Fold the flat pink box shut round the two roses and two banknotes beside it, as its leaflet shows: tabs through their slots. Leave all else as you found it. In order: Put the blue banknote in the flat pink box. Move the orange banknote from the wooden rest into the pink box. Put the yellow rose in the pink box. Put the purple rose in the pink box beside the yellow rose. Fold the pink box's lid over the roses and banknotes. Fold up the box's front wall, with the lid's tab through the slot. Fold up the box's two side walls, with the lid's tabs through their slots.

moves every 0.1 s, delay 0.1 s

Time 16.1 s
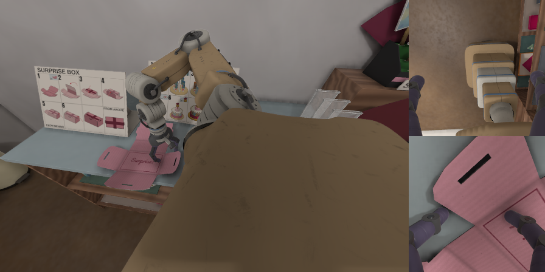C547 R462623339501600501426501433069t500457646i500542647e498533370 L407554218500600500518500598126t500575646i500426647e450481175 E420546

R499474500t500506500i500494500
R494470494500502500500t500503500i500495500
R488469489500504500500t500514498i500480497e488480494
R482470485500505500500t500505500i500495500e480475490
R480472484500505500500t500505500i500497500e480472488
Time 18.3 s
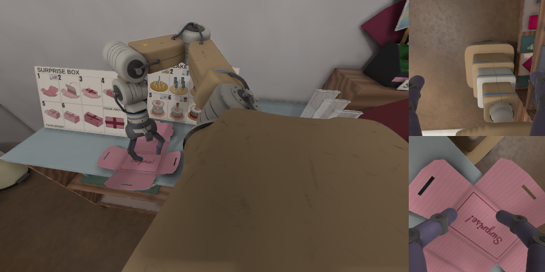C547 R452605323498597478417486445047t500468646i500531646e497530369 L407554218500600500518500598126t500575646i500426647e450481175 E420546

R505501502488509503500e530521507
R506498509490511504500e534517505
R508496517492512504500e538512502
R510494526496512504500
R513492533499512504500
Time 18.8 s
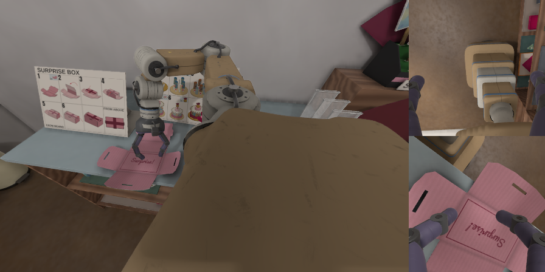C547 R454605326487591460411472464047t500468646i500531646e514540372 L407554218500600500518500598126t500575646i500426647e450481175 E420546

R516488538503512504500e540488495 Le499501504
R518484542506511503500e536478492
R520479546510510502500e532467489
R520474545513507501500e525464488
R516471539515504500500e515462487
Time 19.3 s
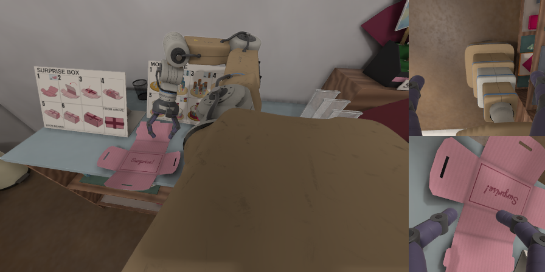C547 R462599347474592470407467481047t500468646i500531646e534532368 L406554218500600500518500598126t500575646i500426647e450481175 E420546

R512467535516501499500e508458486
R508465528517498498500e500457485
R503465521516496497500e494459485
R498466515515494497500e488461485
R493468510515492497500e484464485
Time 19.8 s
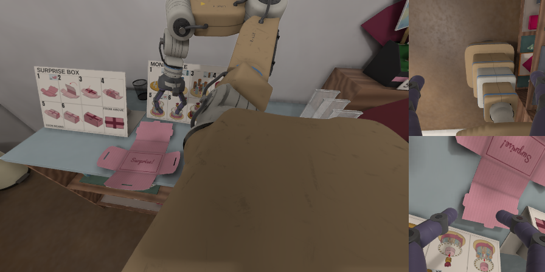C547 R467583365476597497407476473047t500468646i500531646e538510361 L406554218500600500518500598126t500575646i500426647e450481175 E420546

R490473503513491496500e481469486
R488477499511491496500e479474487
R488481496509491497500
R489485495507492497500
R491489494505493497500
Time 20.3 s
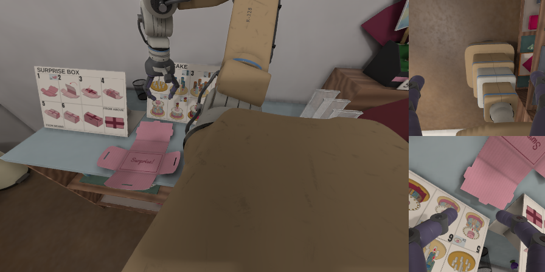C547 R462570368481597515411490455047t500468646i500531646e529494353 L406554218500600500518500598126t500575646i500426647e450481176 E420546

R493493495504495498500
R496495496
hold
hold
hold
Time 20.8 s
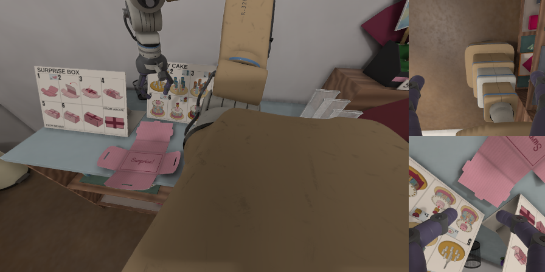C547 R458567367483597520415496448047t500468646i500531646e524490350 L407554218500600500518500598126t500575646i500426647e450481176 E420546

R510500503499501500500
R519502507499503500500
R532505513498505499500
R542507517498507499500e529506497
R551509519497509498500e535506492
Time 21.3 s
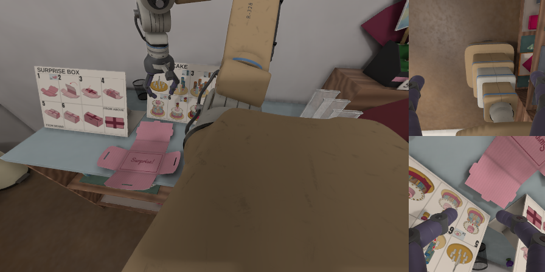C547 R465568370484597518413495451047t500468646i500531646e531493352 L407554218500600500518500598126t500575646i500426647e450481176 E420546

R555509518497509498500e535509491
R557510517496510498500e534512491
R557510516497510498500
R555511514497509498500
R554512512497509497500
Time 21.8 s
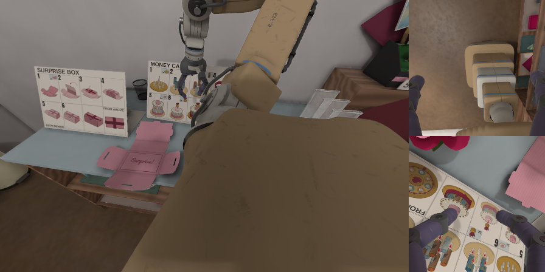C547 R493574380489598514406494466047t500468646i500531646e550498347 L406554218500600500518500598126t500575646i500426647e450481175 E420546

R552512510497508497500
R551512509498508498500
R550513508498508498500
R549513506497508498500
R549514506497508498500
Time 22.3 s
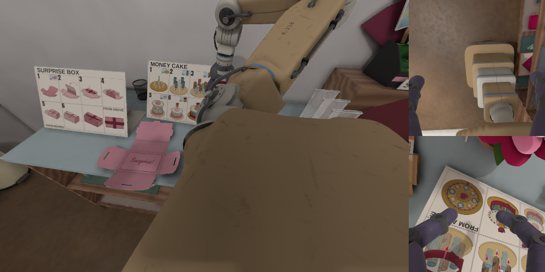C547 R520582386493599509402495481047t500468646i500531646e561503340 L406554218500600500518500598126t500575646i500426647e449481175 E420546

R549515506498508498500
R548516505498508498500
R547516504497508498500
R549518504497509498500
R549519505497508497500
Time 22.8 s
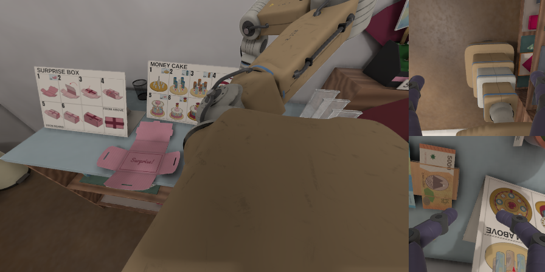C547 R545591389496600504400496495047t500468646i500531646e566507337 L406554218500600500518500598126t500575646i500426647e449481176 E420546

R545519504498508497500
R539521503498507498500
R526524502499505499500
R513526501
R504523499
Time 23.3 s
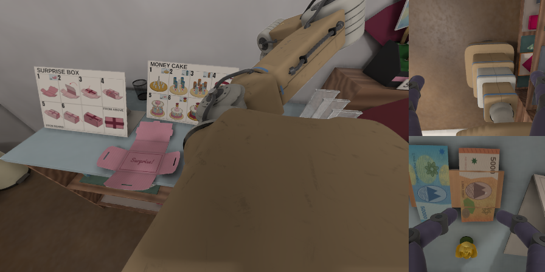C547 R566603391499600500400499509047t500468646i500531646e568513340 L406554218500600500518500598126t500575646i500426647e449481175 E420546

R501519499
R500510499
R500503499
hold
hold
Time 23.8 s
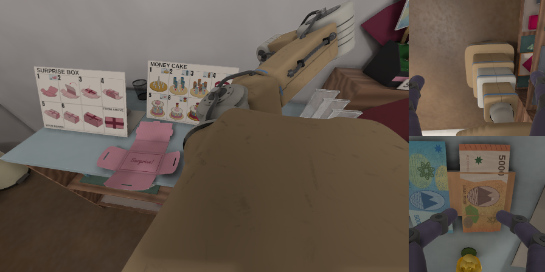C547 R567611391499600500400499509047t500468646i500531646e569518341 L406554218500600500518500598126t500575646i500426647e449481175 E420546

R501499499i500499500
R499506498500499500500t500504499i500494499
R497513497t500501500i500499500
R496516496500499500500t500504499i500495499
R495518496500498500500t500500501i500501501
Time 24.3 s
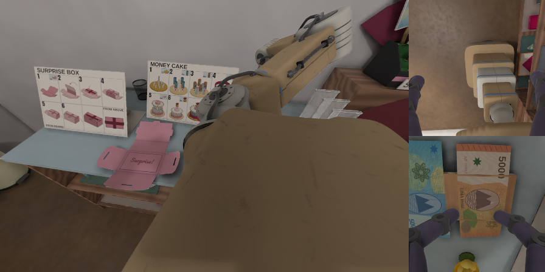C547 R566615391500600500400500508042t500470646i500529646e569520342 L406554218500600500518500598126t500575646i500426647e449481176 E420546

R497516497
R498513498
R500508498t500499500i500501500
R500504498
R500503498
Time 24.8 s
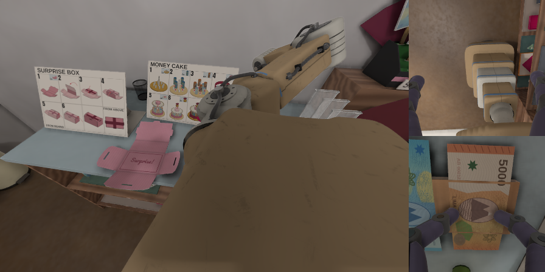C547 R564622390500600500400500506043t500470646i500529646e570524343 L406554218500600500518500598126t500575646i500426647e449481176 E420546

R500502498
R500501498i500502501
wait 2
Rt500505500i500496501
hold
R500500498
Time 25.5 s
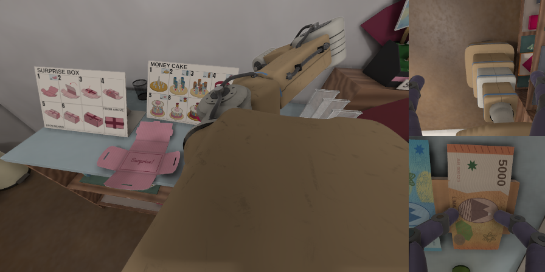C547 R564622390500600500400500506042t500470646i500529646e570524343 L406554218500600500518500598126t500575646i500426647e449481176 E420546

Rt500499500i500495500
Rt500498500i500495500
Ri500495500
Ri500495500
Ri500495500
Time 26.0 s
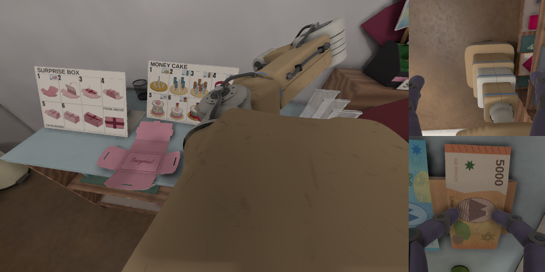C547 R564622390499600500400499506039t500470646i500526647e570524343 L406554218500600500518500598126t500575646i500426647e450481176 E420546

Ri500495500
Rt500504500i500495499
Rt500507499i500491498
hold
Ri500491497
Rt500505499i500493498
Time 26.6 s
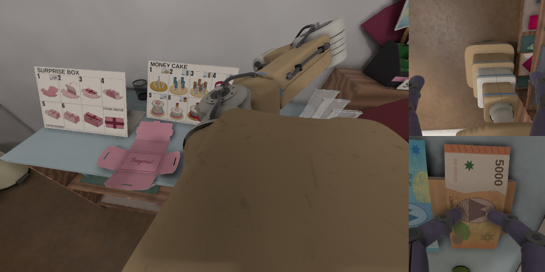C547 R564622390500600500400500506028t500474645i500519645e570524343 L406554218500600500518500598126t500575646i500426647e449481176 E420546

Rt500505499
R500498499500500500500t500502501i500500502
R501498499t500502501i500500502
Rt500502501i500500502
Rt500504501i500497501
Rt500504500i500496500
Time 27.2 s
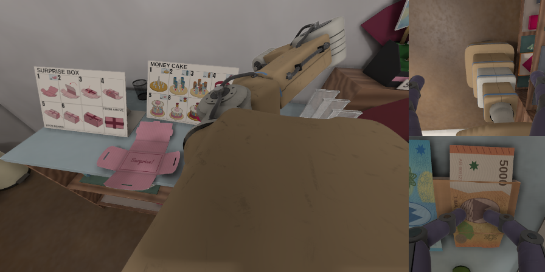C547 R564622390500600500400500506020t500479646i500515646e570524343 L406554218500600500518500598126t500575646i500426647e449481176 E420546

Rt500506500i500495500
R500500499t500506500i500495500
Rt500506500i500495500
Rt500501500i500495500
R500501499i500494500
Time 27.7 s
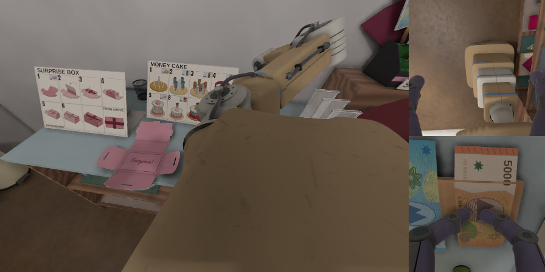C547 R564621390500600500400500506010t500485647i500511647e570524343 L406554218500600500518500598126t500575646i500426647e449481176 E420546

Ri500494500
Rt500502499i500498499
R501499499t500506498i500495497
Rt500501499i500501499
R501498499t500486501i500518502
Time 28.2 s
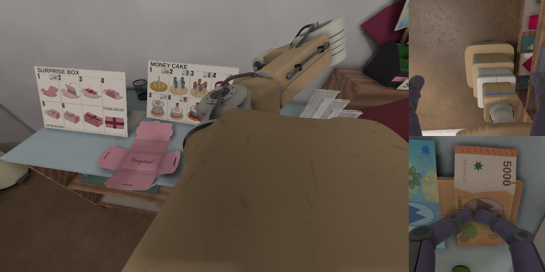C547 R564622390500600500400500506001t500487645i500505646e570524343 L406554218500600500518500598126t500575646i500426647e449481176 E420546

R501496498t500473501i500533502
R501495498t500474500i500533500
R501495498i500526498
R500495499i500511499
R499496498
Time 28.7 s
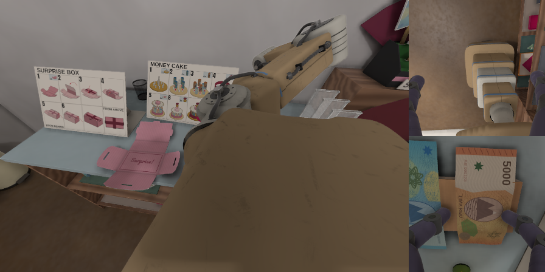C547 R564620390500600500400500506066t500459646i500541646e570523342 L406554218500600500518500598126t500575646i500426647e449481175 E420546

R497497497500500499500
R496498497i500499500
R496499497
R497499498
hold
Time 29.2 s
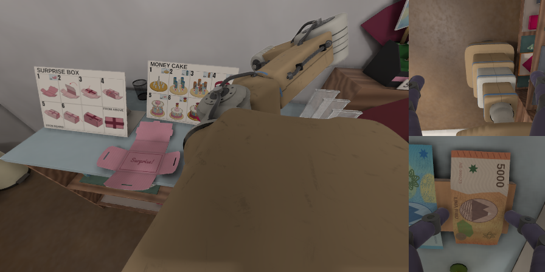C547 R562620389501600500400501506068t500458646i500542647e570523342 L406554218500600500518500598126t500575646i500426647e449481176 E420546

hold
hold
R501501499500500499500
R501503499
R500504499
R500502499
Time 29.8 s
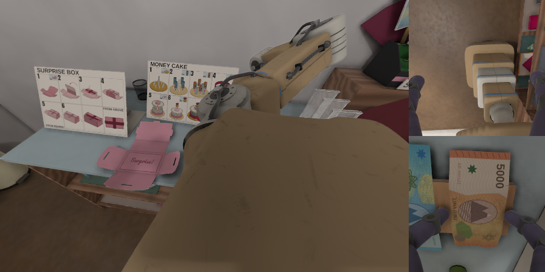C547 R562621389502600500400502506068t500458646i500542647e570523343 L406554218500600500518500598126t500575646i500426647e449481175 E420546

R501501498
R501501498
hold
R501501499
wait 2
Rt500505501i500495501
hold
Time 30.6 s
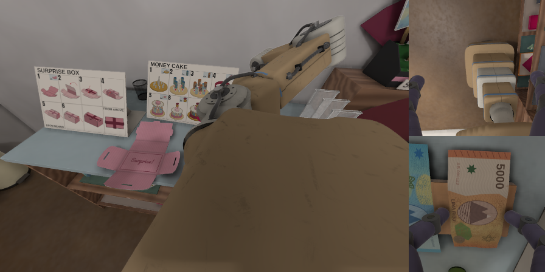C547 R562622389501600500400501506068t500458646i500542646e570524343 L406554218500600500518500598126t500575646i500426647e449481176 E420546

Rt500505500
Rt500505500i500495501
Rt500505499i500495500
Rt500505500
Rt500505500i500499500
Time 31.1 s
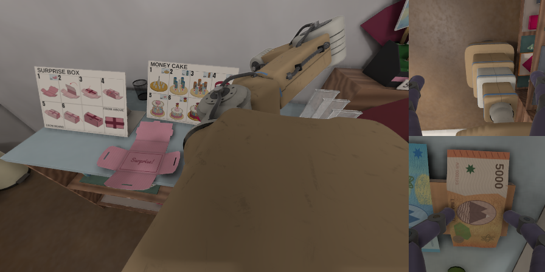C547 R562622389501600500400501506059t500466646i500541647e570524343 L406554218500600500518500598126t500575646i500426647e450481176 E420546

Rt500505500
Rt500505500i500501500
Rt500505500
Rt500505500
Rt500505500
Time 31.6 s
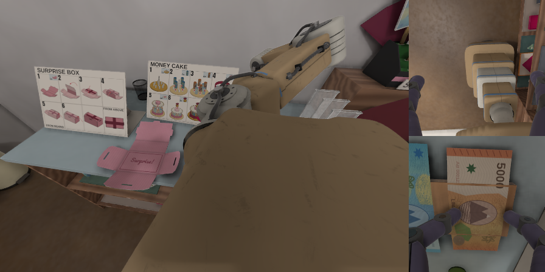C547 R562622389501600500400501506052t500473646i500541646e570524343 L406554218500600500518500598126t500575646i500426647e449481176 E420546

Rt500505500
Rt500506500
Rt500502499i500498501
Rt500506498i500492500
Rt500508497i500487499
Rt500507498i500487499
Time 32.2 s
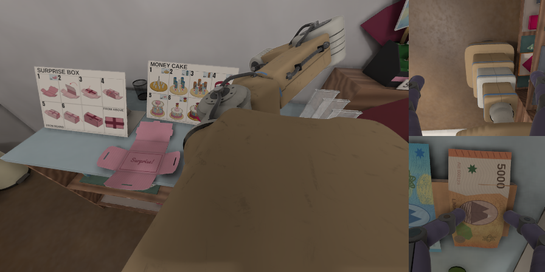C547 R562622389502600500400502506044t500479645i500540646e570524343 L406554218500600500518500598126t500575646i500426647e449481176 E420546

Rt500506498i500488499
Rt500505499i500491499
Rt500505500i500492500
Rt500505500i500494500
Rt500505500i500494500
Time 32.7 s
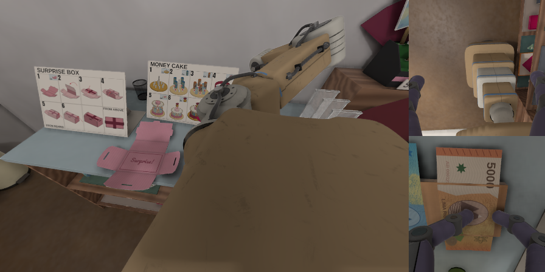C547 R562622389502600500400502506020t500489643i500526645e570524343 L406554218500600500518500598126t500575646i500426647e449481176 E420546

Rt500505500i500494500
Rt500504499i500494499
Rt500504499i500494499
Rt500504499i500495499
Rt500503500
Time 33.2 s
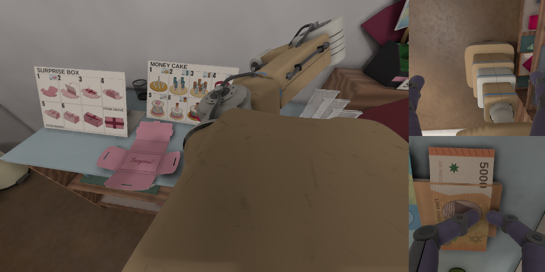C547 R562622389502600500400502506006t500496643i500518644e570524343 L406554218500600500518500598126t500575646i500426647e449481176 E420546

Rt500503501i500497500
Ri500497500
Rt500498503i500501503
Rt500499503i500501503
Rt500500502i500499502
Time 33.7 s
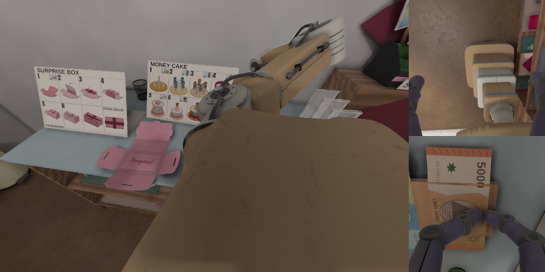C547 R562622389502600500400502506001t500498644i500515645e570524343 L406554218500600500518500598126t500575646i500426647e449481176 E420546

R501501499t500501501i500498501
Ri500497501
Ri500496501
hold
Ri500499500
R502501498t500504498i500494498
Rt500507497i500489496
Rt500507497i500489496
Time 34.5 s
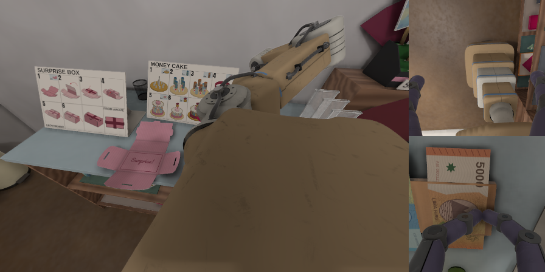C547 R562622389502600500400502506000t500499646i500513646e570524343 L406554218500600500518500598126t500575646i500426647e450481176 E420546

hold
hold
hold
R501495498500500501500t500504498i500491497
R501492497501500502500t500488502i500504500
R502493496t500469503i500523502
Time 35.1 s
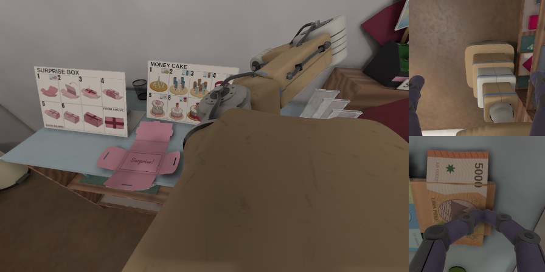C547 R562621389501600500400501506000t500500645i500513646e570523342 L406554218500600500518500598126t500575646i500426647e449481176 E420546

R503495495t500459501i500534501
R502497495
R502498494t500480498
R503499494i500507499
R503499494t500495499
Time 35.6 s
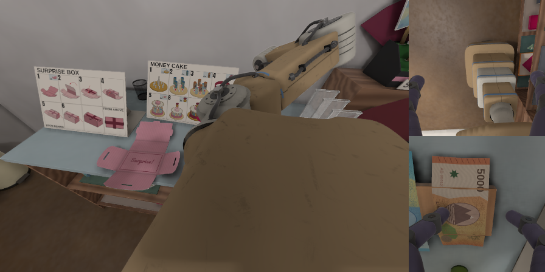C547 R563620387500600501400500506073t500456647i500545647e572522340 L406554218500600500518500598126t500575646i500426647e449481176 E420546

R502499494
R502499494
R503498494
R503498494
R503499494
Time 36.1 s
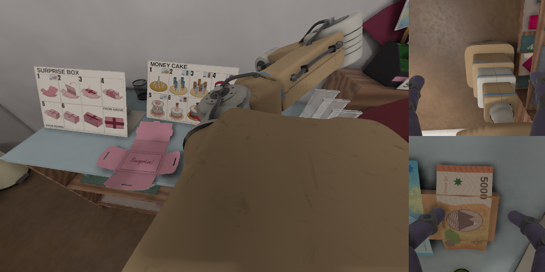C547 R564620384500600501400500506078t500453646i500547647e573522337 L406554218500600500518500598126t500575646i500426647e449481176 E420546

R502499494
R503499494
R503498494
R502498494
R502499494
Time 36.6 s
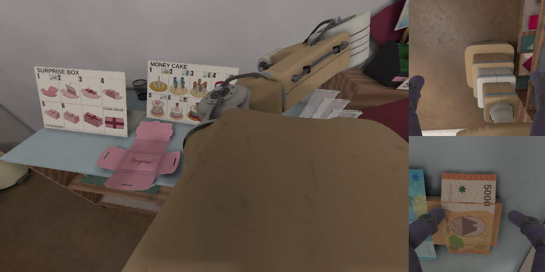C547 R565620382500600501400500506078t500453646i500547647e574521335 L406554218500600500518500598126t500575646i500426647e449481176 E420546

R503499494
R503498494e498494500
R502498495e495488502
R502499494e493487503
R503499494e494488502
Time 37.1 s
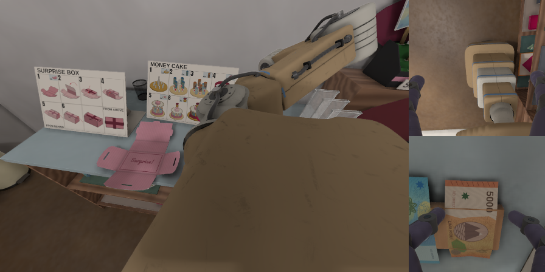C547 R566620379500600500400500506078t500453646i500547647e574519334 L406554218500600500518500598126t500575646i500426647e449481176 E420546

R503498494e494489502
R503498494e494490502
R503499494e495491501
R502499494e496493501
R502499495e496494502
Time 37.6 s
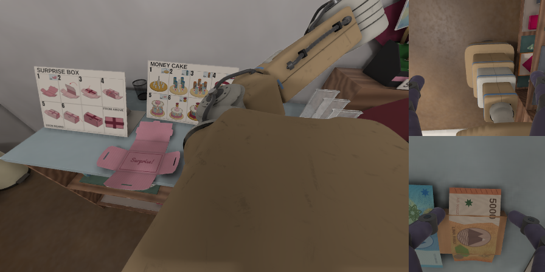C547 R567620377500600500400500506078t500453646i500547647e571512334 L406554218500600500518500598126t500575646i500426647e449481176 E420546

R502503496e496498504
R502508497e497502506
R501511498e498505507
R500510499e498506508
R500506499e498504506
